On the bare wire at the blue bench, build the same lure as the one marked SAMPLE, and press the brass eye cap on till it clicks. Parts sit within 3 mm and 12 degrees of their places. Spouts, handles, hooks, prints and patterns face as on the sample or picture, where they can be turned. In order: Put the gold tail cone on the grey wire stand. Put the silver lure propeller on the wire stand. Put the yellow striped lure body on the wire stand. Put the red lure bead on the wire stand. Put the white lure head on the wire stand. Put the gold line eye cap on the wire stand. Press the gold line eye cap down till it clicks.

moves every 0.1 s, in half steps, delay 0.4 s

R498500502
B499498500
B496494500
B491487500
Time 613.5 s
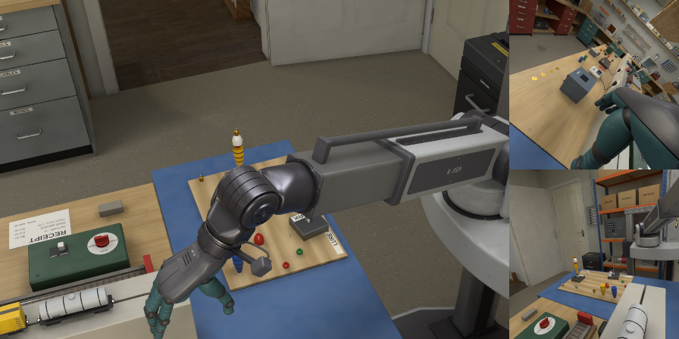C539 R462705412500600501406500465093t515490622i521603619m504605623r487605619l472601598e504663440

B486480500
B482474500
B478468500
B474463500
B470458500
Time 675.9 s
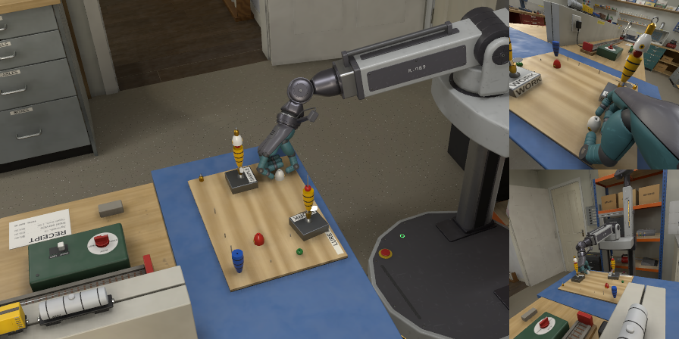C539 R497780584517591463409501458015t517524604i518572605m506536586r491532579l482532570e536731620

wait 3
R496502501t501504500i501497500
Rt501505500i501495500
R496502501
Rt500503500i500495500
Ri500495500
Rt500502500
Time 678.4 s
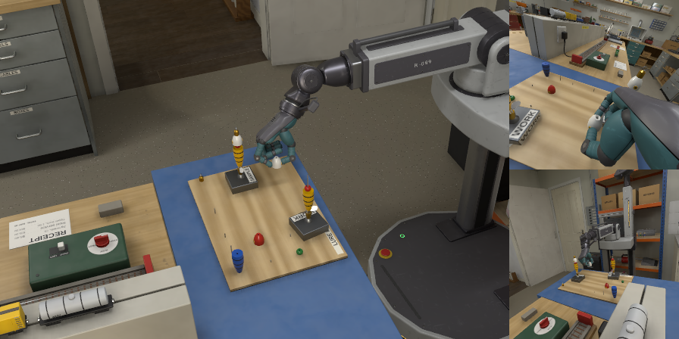C539 R495758570508592460402500482004t518530604i518565605m506533578r492529571l483530563e542713603

R532466451500540500500m500499496r500500496
R535470457498540500500r500500496l500500498
R537474460498538500500
R540478462500538500500
R542480462500538500500
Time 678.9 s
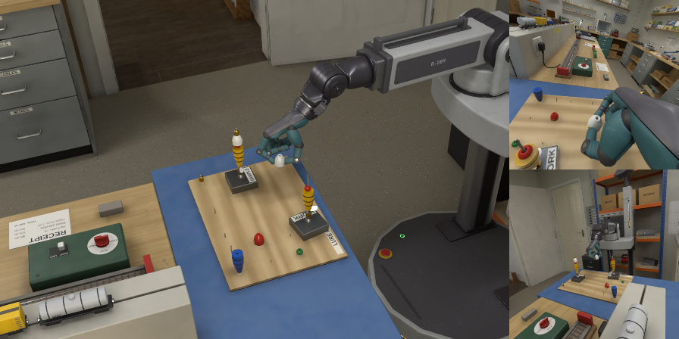C539 R499746554493592460401500517003t518530604i518564605m507533573r492529567l483531559e553703584

R538482466500534500500
R533484471500530498500
R525490479500522498500
R516494487500516498500
R509496492500510498500t500503498i500496498m500500499
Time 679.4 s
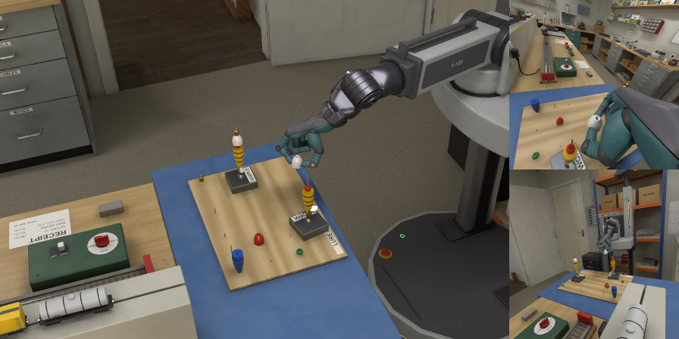C539 R509739544479591465413499549003t518530604i518564605m507532571r492529565l483531557e564699566

R504498497t500501499i500497499m500500501l501500502
R500500500500502500500i500498499m500501504r499501502l501500504
R500500500m500501505r499501503l501500505
Rm500501505r499501503
hold
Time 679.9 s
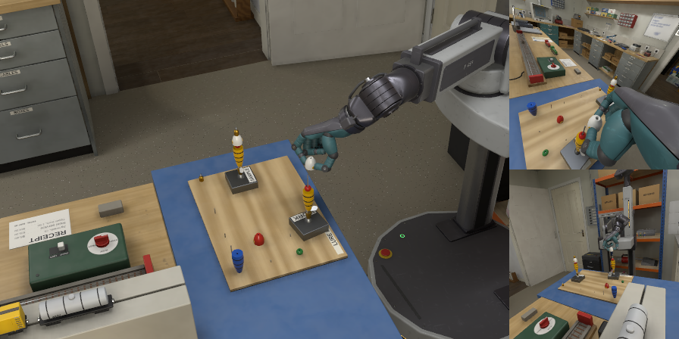C539 R515737540474591468422500563003t518530604i518564605m507532571r492529565l483531557e567697559

Rm500500502r500500501l500500503
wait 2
R491502496498500498500
R486504490497500496500
R484506489497498496500
R486508490497498496500
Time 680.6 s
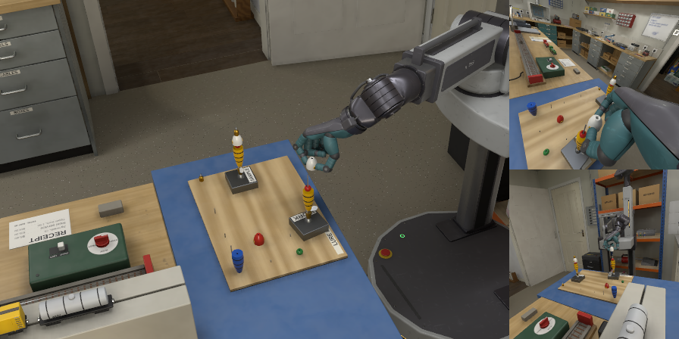C539 R515737540474591469422499563003t518530604i518565605m507533577r492530570l482531563e568697559

R491510496
R496510499
R498512502
R498512502
R496510503
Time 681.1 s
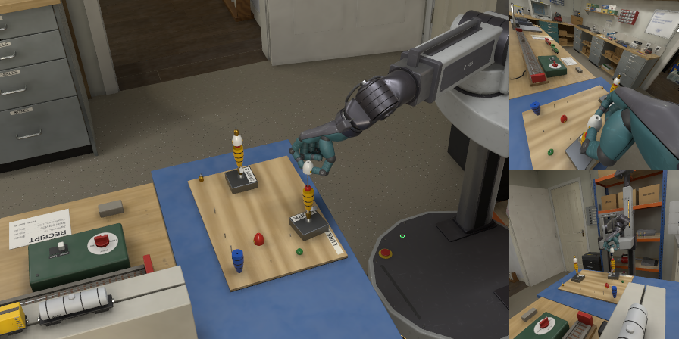C539 R512738537476591467422503562003t518530604i518565605m507533577r492530570l482531563e564697557

R496510503
R498514502
R498520500
R498526500
R498526500
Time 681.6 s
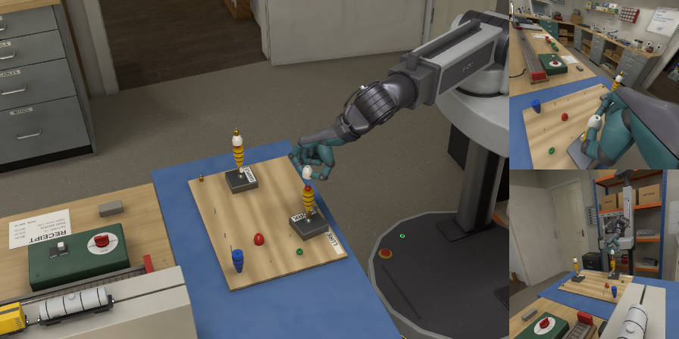C539 R512741537476591466422503562003t518530604i518565605m507533577r492530570l482531563e564700557

R498520502
R496514503
R496508503
R498504500
R498502500
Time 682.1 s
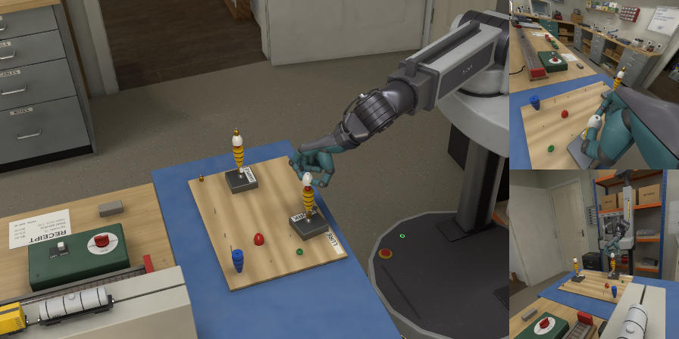C539 R512747537476591466422503562003t518530604i518565605m507533577r492530570l482531563e565704557

hold
hold
Ri500498500
Rt500500501i500500501l501500500
Rt500499500i500501500l500500499
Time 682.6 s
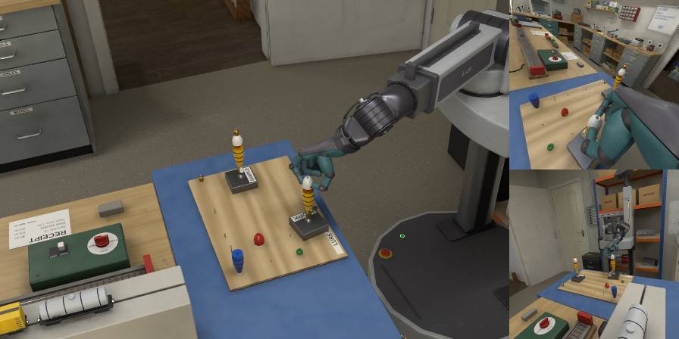C539 R512748537476591467422503562003t518530604i518565605m507533577r492530570l482531563e564705557

Rl500500501
Rt500498500i500501500l500500501
Ri500501500
Rt499494501i499505500r500500501
Rt499495500i499505500m500501503r500501503l500501502
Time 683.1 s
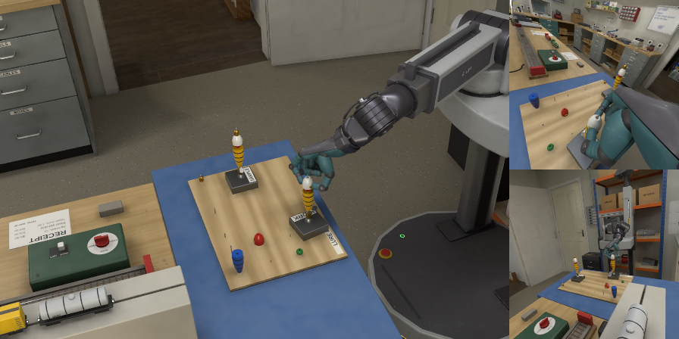C539 R512748537476591467422503562005t518529604i518566605m507533577r492530570l482530563e564705557

Rl501500504
Rm500501503r500501503l501500504
Rm500501503r499501503l501501504
Rm500501503r499501503
Rm500501503l500501502
Rm500501503r500500502l500501502
R499492504m500501503l500501502
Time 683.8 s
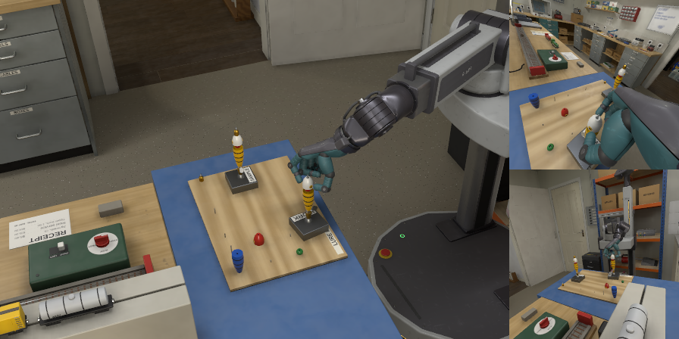C539 R512748537476591467422503562015t517523604i517572605m507534581r492531575l482531568e564705557

R501476508m500501503l500501502
R504460511
R504450511
R491454518500498500500
R471472528500494500500
R445488541500490500500
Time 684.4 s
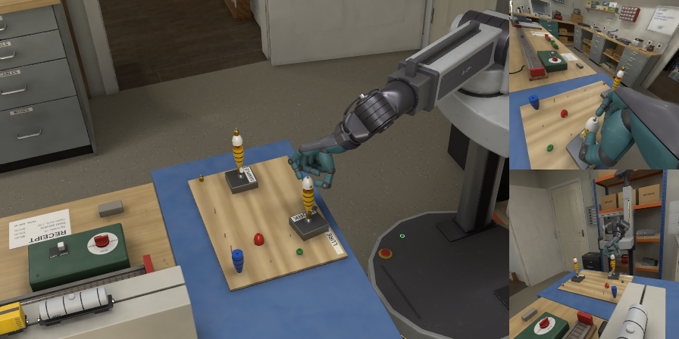C539 R513744538476591466422503562015t517523604i517572605m507536586r491532578l482532570e565702558

R422496551500486500500
R407498556500482500500
R398502554500480502500
R393506547500476502500
R389512537500474502500
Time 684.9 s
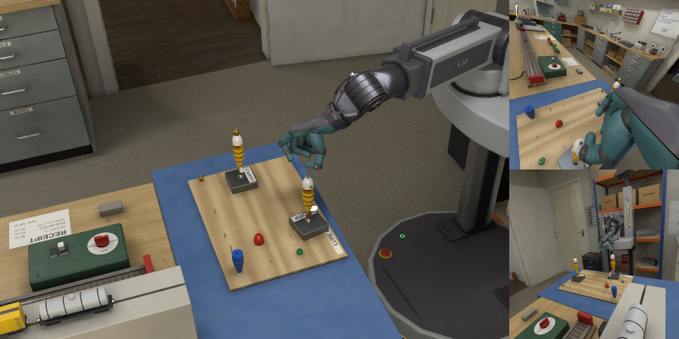C539 R504737546479591465418503557015t517523604i517572605m507536586r491532578l482532570e557696566

R386518534500472502500
R387522529500470502500
R393530534500468502500
R403544545500466502500
R415556559500464502500
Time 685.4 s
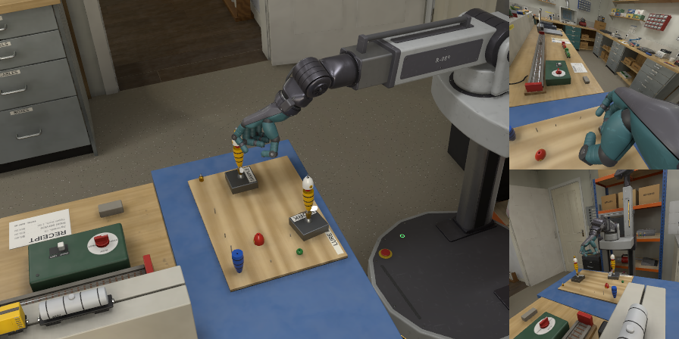C539 R477739556487591462407503538015t517523604i517572605m507536586r491532578l482532570e532698580

R431564568500462502500
R447568573500462502500
R456572578500464502500
R461572576500466502500
R466564569500470502500
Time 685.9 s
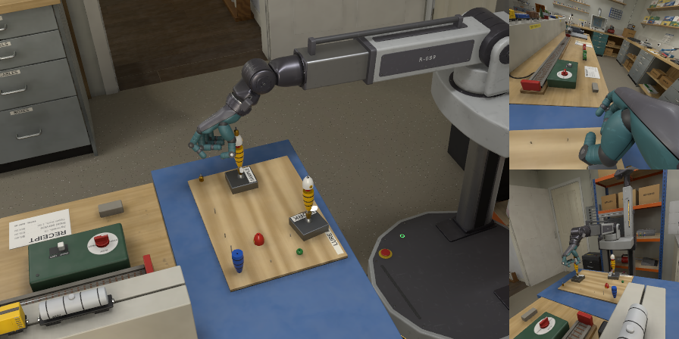C539 R455751569499592460400502507015t517523604i517572605m507536586r491532578l482532570e507707597

R472550554500476500500
R479538541500482500500
R487524527500488500500
R493514516500492500500
R495508507
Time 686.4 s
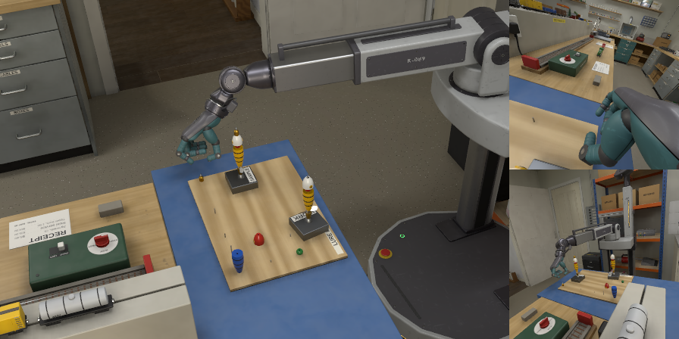C539 R446768587509591461402501478015t517523604i517572605m507536586r491532578l482532570e492722618

R496504503
hold
hold
hold
hold
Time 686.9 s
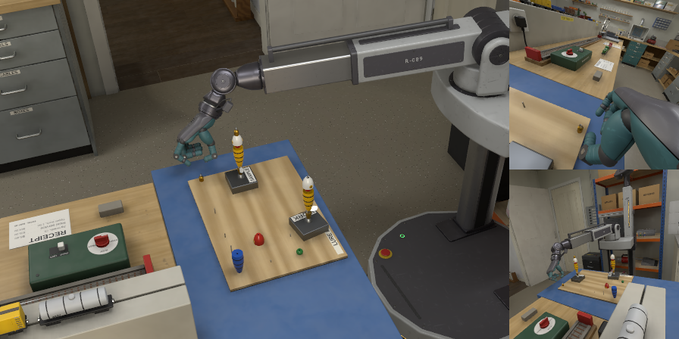C539 R444771591512591461404500472015t517523604i517572605m507536586r491532578l482532570e488725623

hold
R502500500
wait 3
R500510492500496500500t500504500i500496500
R503520483t501505500i501495500
R506530478500494500500i501495500
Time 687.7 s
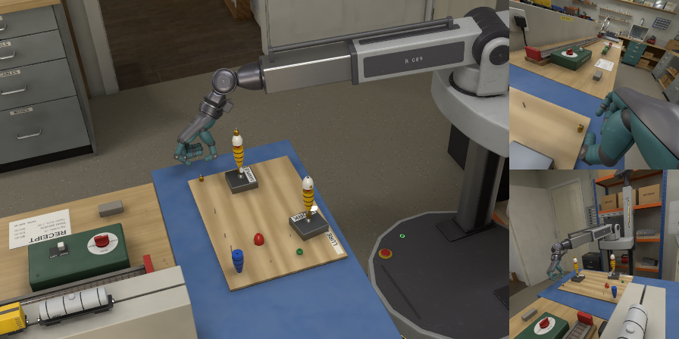C539 R444771591512591461404500472015t517523604i517572605m507536586r491532578l482532570e488725623

R508534478500494500500t500503500
R505532483t500500499
R504524487t500500499i500496498m500500499r500499498l501500499
R501518494t500499500i500500499m500501501r500500499l501500500
R500512498i500500499
Rt500501501i500502501l500500501
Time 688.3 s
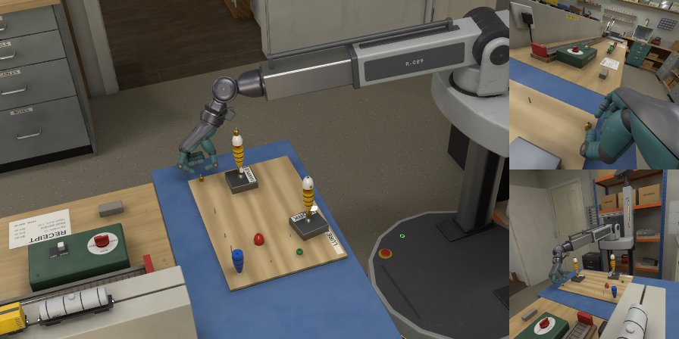C539 R445778586513591462405500468007t517529604i518566605m507536586r491532578l482532570e488731619

R500502500t500502500
hold
hold
Rt500503500i500497500
Rt500505500i500495500
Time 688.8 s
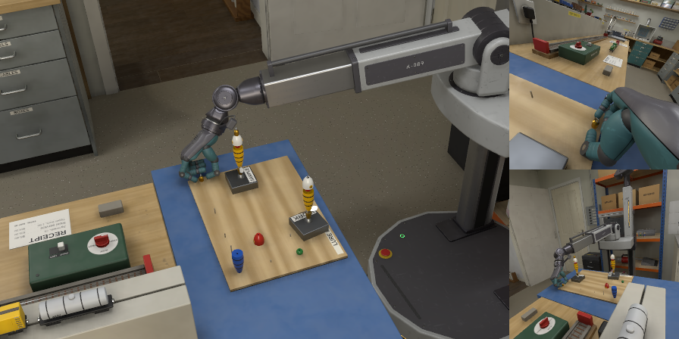C539 R446781585513591462405500468007t517529604i518566605m507537587r491532578l482532570e488733619

R498500502i500495499
Ri501495499
Ri501495499
Rt500502500i501495499
Rt500498499i500499499
Rt500501498i500498498m500499497r500499497l501500498
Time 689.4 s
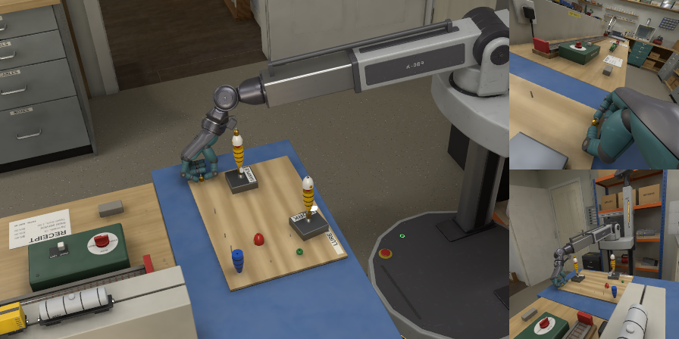C539 R446781585513591462405500468000t517534604i518561604m507537587r491532578l482532570e488733619

Rm500498496r500499496l502499496
Rt500504499m500498496r500499496
Ri500498499m500498496r500499496l501499496
Ri500497499m500498496r500499496l501500497
Rm500498496r500499496l501500497
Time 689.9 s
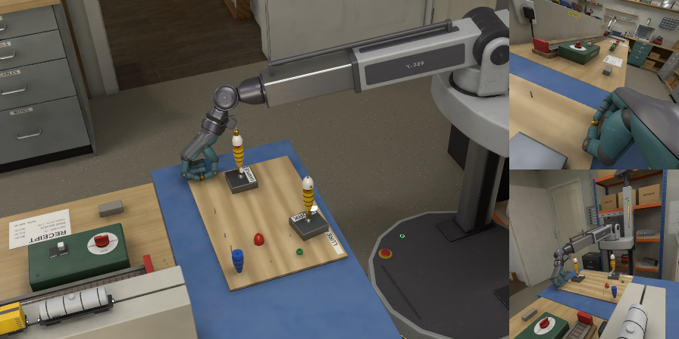C539 R446781585513591462405500468000t517534603i519558603m507536585r491531576l482532568e488733619

Rm500499496r500499496l501500498
hold
R500494500i501496498m500500497r500500497l501500499
R500484500
R503468495500502500500
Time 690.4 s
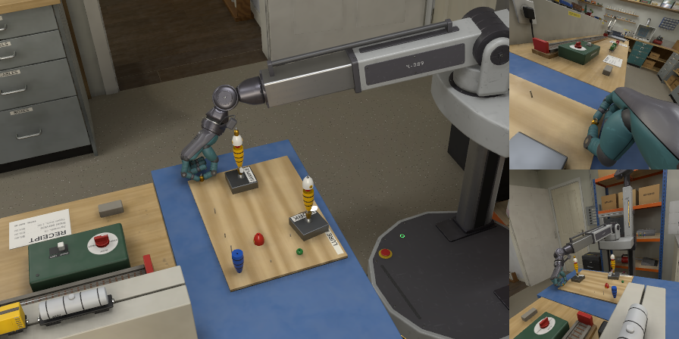C539 R446781585513591462405500468000t517536604i519559604m507533579r492530571l483531563e488733619

R508448486500506500500
R516430475500512500500
R525414461500520500500
R532406451500524500500
R535404447500526500500
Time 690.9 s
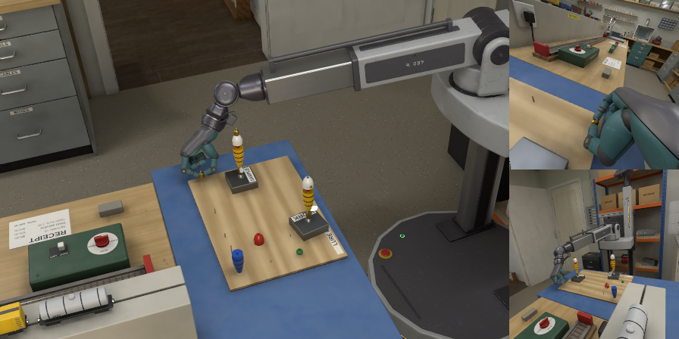C539 R446775584513591461405500470000t517536604i519559604m507533576r492529569l483531561e490728617

R541408446500526500500
R550416444500528500500
R565430443500532500500
R579446442498534500500
R591466444498534500500
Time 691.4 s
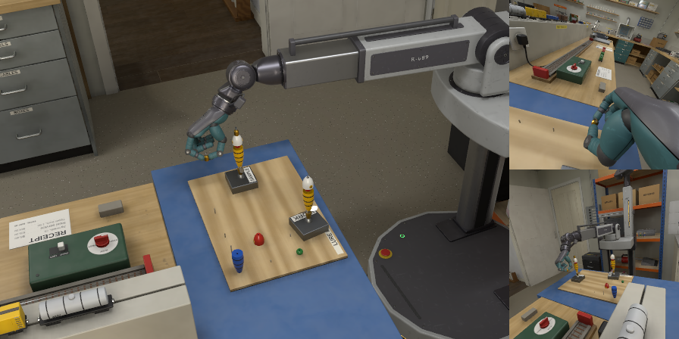C539 R454751572504592460400500490000t517536604i519559604m507533576r492529569l483531561e504708603

R598482449500534500500
R601492453500534498500
R603494452500534498500
R605496452500534498500
R603498452500534498500
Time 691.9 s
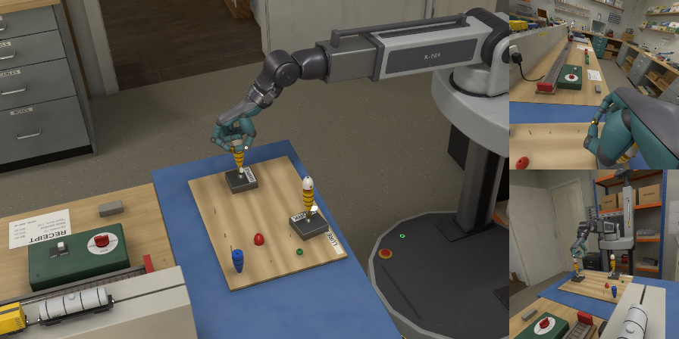C539 R475739558491592461402499520000t517536604i519559604m507533576r492529569l483531561e529698585

R597498455500532498500
R586498459500530498500
R569498467500524498500
R550500474500518498500
R532502484500510498500
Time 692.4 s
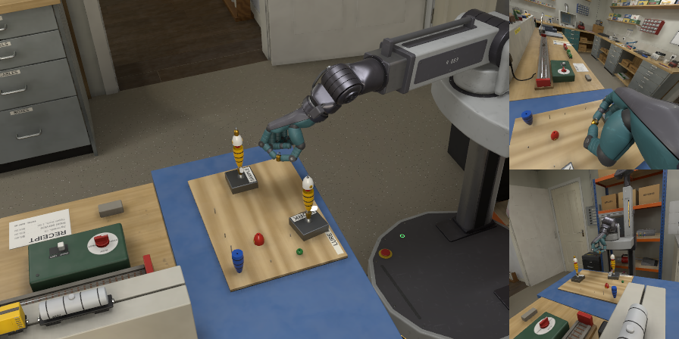C539 R502737546480591465413499549000t517536604i519559604m507533576r492529569l483531561e556697568

R517502493500506498500
R507500497
R502500498
R500500500500500498500
hold
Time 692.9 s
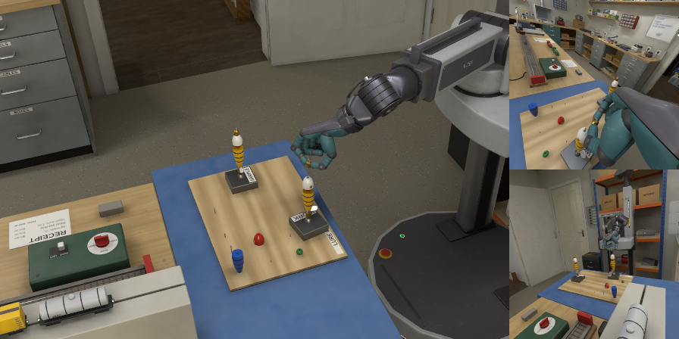C539 R514737540474591468421499561000t517536604i519559604m507533576r492529569l483531561e567697560

hold
hold
hold
hold
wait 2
R496502503
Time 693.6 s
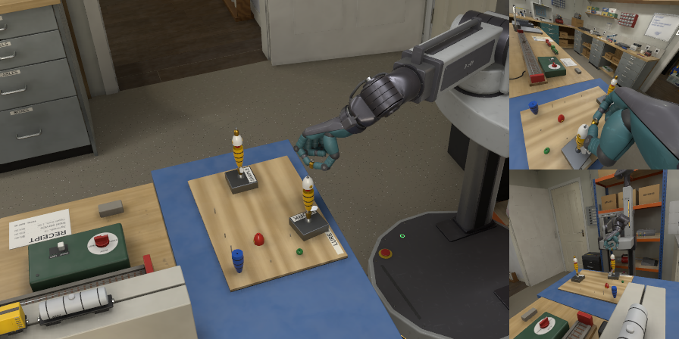C539 R515737539475591468421500562000t517536604i519559604m507533576r492529569l483531561e567697559

hold
R496500503
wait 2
R491502496500498498500
R486504490498494498500
R486506488498494498500
R488508490498496498500
R491508496
R496510499500498500500
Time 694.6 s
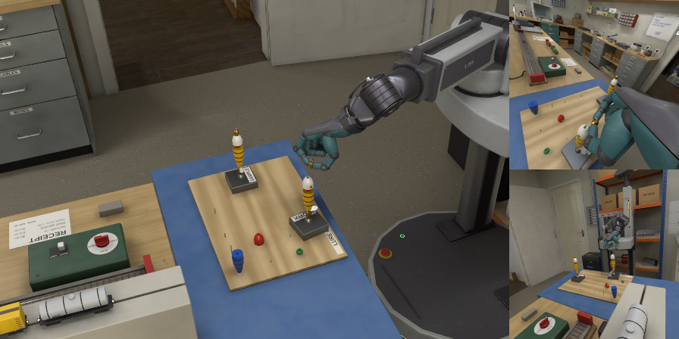C539 R514737539476592468421501561000t517536604i519559604m507533576r492529569l483531561e566697559

R498510500
R498510502t501501499m500500499r500500498
R498510502
R498508502
hold
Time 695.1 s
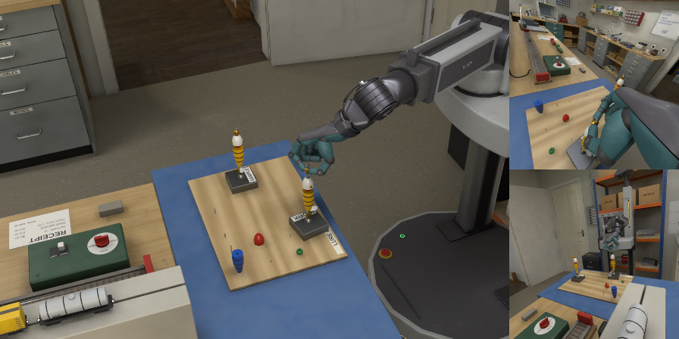C539 R512739537478591466419502558000t517536604i519559604m507533576r492529569l483531561e565698558

R496502503
hold
hold
R498500500i500497498
Rt500501500i500499500r500500499
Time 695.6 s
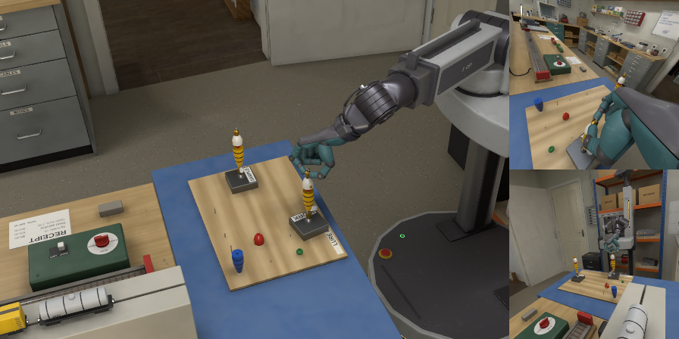C539 R512741537477591466419502558000t518536604i519558604m507533575r492529569l483531561e565700559

Rt500499500i500501500r500500501l500500501
Rr499500500l499500500
Rt500499500i500501500r500500499l500500499
Rt500498500i500501500r500500499l501500500
Rt500496500i500503500l501500500
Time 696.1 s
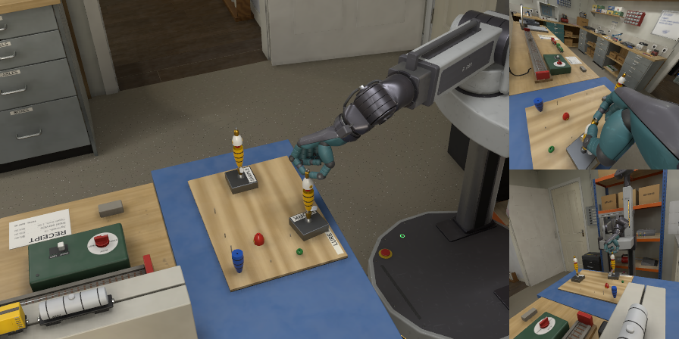C539 R512741537477591466419502558000t519536604i519559604m507533575r492529569l483531561e565700559

Rt500495500i499505500m500501503r500500503l500500502
Rt499497500i499504501m500502507r500500504l500500504
Rm499502508r499501507l500501508
Rm499502507r499502505
Rr499501503
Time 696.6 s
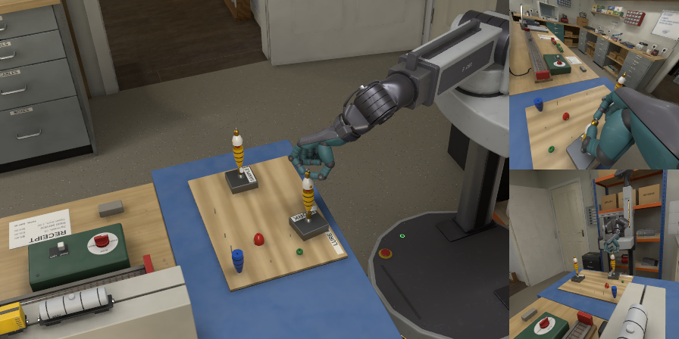C539 R512741537477591466419502558001t519532604i519562604m507533575r492529569l483530561e565700559

R498496502m500501503r500501502l500501502
R498484502m500501502l500501502
R496470501
R494466501504500499500l500501502
R490468502510500500500
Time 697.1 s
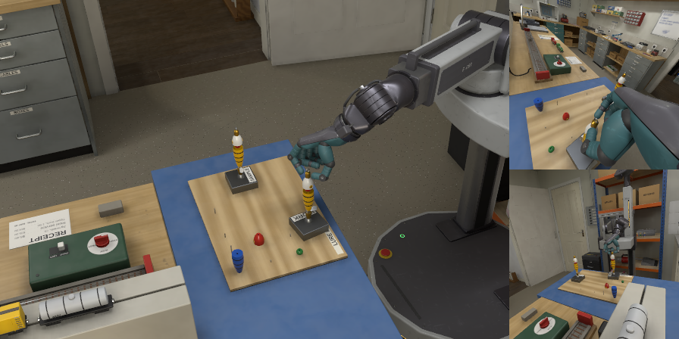C539 R512741537477591466419502558005t518530604i518565605m506536585r491531577l482531568e565700559

R486476503517500503500
R482482501523500506500
R480488502528500507500
R478490502530502507500
R478492504530502509500
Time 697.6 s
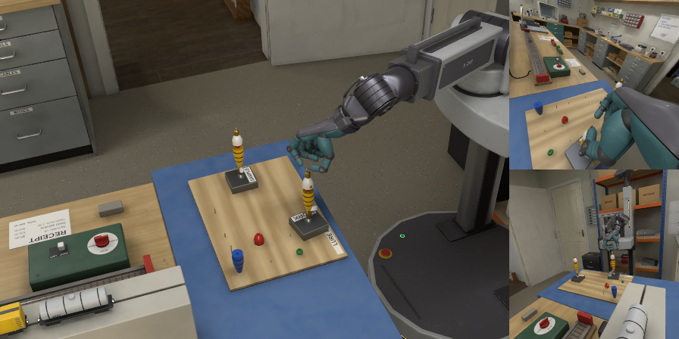C539 R511734537477593470419499558006t518530604i518565605m506536586r492532578l482532570e563694556

R478492502530504509500
R478490504530504509500
R478490502530506507500
R480492502526506507500
R482492501523506506500
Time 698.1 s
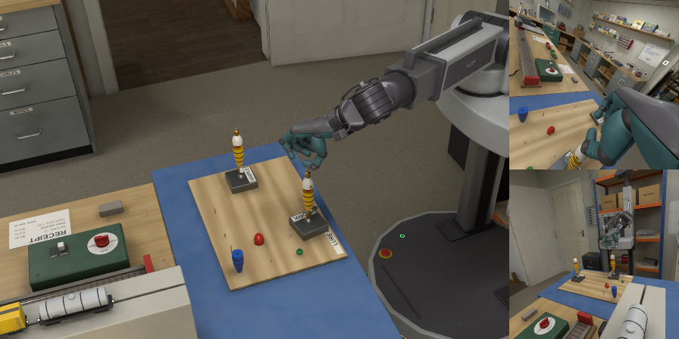C539 R507731538471596495420479556006t518530604i518565605m506536586r492532578l482532570e560694546

R486494503519504505500
R488496502513502504500
R493498503509502502500
R494498503
R496500501502500502500
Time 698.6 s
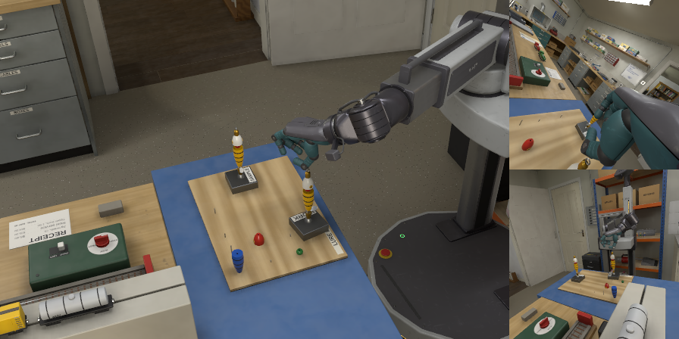C539 R502728540466592519424461553006t518530604i518565605m506536586r492532578l482532570e557697537

hold
hold
hold
Rt504502501i500503501m500500502
Rt524514502i498521507m499508515r499502504l500501502
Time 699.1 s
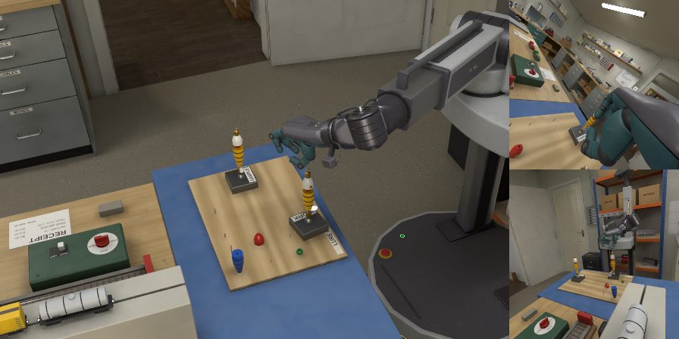C539 R501728540464590524426457551006t518530604i518565605m506536586r492532578l482532570e556698536

Rt542531496i500544507m497546536r496523530l497506514
Rt543547483i505563490m497586526r492569538l487535531
Rt523553472i508550483m499595498r493594516l478571520
Rt498546471i509530481r495581489l480576497
Rt488529481m501529483r499543480l489552481
Rt489513492i503505495m501511491l498518488
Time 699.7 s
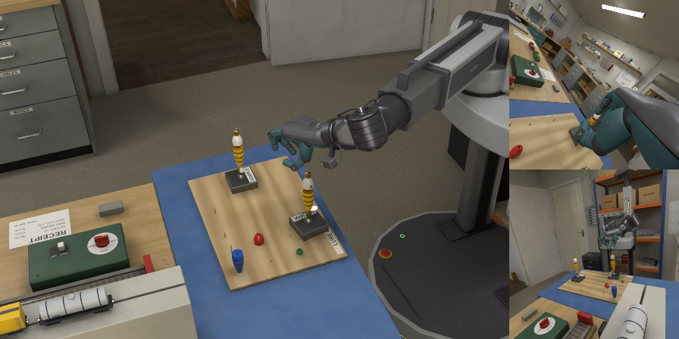C539 R501728540464590524426457551022t559557602i518609612m503579622r488555609l479541587e556698536

Rt494505497m501506494r500509491l501507493
R498508502t497502500m500505494
R498522502l500504496
R498544502502502500500t499500502m500502498
R498564502t501499501r500501499
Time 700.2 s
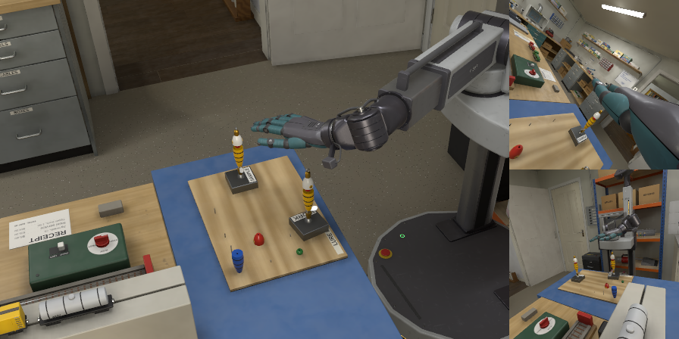C539 R501728540464590524426457551024t558603574i527639593m504645602r483636599l460616585e556698536

R498574500500500500500
R498574500t499500500
R498564502t501500500
R498548502t499500500r500499500
R498534502
